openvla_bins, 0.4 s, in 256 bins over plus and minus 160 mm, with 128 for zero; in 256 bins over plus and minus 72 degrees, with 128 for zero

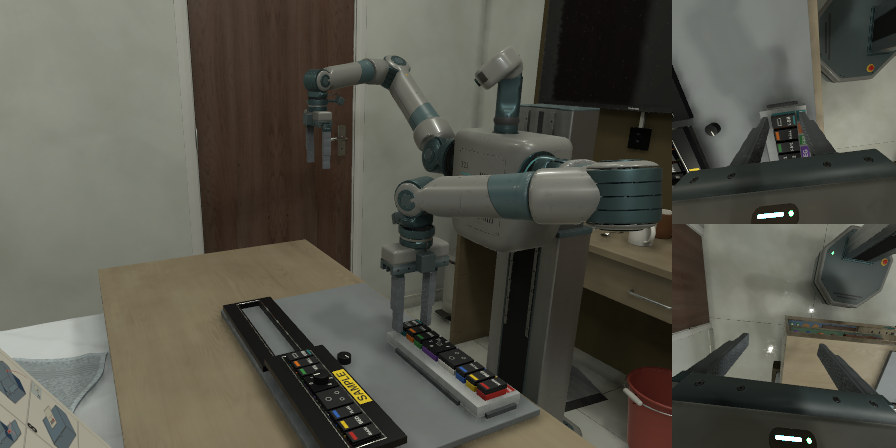R -59 -205 1721, 0 96 28, 40 26 -88, 128. L 153 196 1051, -1 96 29, 90 -12 42, 56. Base. Camera 545, 1 -96 -28

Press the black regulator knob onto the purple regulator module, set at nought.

128 128 128 128 128 128 255 128 124 127 128 128 128 112 128 128 128
